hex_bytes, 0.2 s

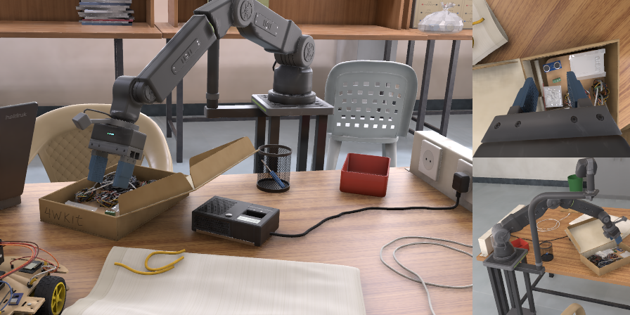R -241 400 1081, -19 91 -38, -89 -1 45, 52. Camera 1249, 1 31 95, 100 -3 0

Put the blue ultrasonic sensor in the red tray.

8018048F9800800800734
